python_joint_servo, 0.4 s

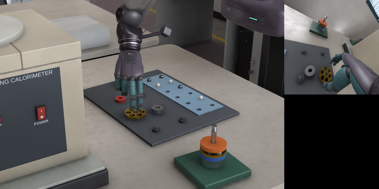R joints -20 62 -33 100 -82 -58 40, 533 65 62, 0 0 -100, 46 89 0, 66, tips 15 6 124, 24 87 125, 6 87 125, -10 40 66, -21 39 60. Torso joints 727. Base. Camera 1063 1104 631, -42 -80 -43, -88 47 -1
arm.servo_j([-0.347, 1.090, -0.578, 1.743, -1.431, -1.014, 0.707])
arm.gripper.move(0.066)
arm.move_thumb(0.015, 0.006, 0.124)
arm.move_index(0.024, 0.087, 0.125)
arm.move_middle(0.006, 0.087, 0.125)
arm.move_ring(-0.010, 0.040, 0.066)
arm.move_little(-0.021, 0.039, 0.060)
torso.move(0.727)
base.move(0.000, 0.000, 0.000)

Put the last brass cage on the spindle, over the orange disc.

arm.servo_j([-0.342, 1.105, -0.571, 1.737, -1.417, -1.007, 0.692])
arm.move_index(0.024, 0.088, 0.125)
arm.move_middle(0.006, 0.087, 0.126)
arm.move_ring(-0.010, 0.040, 0.065)
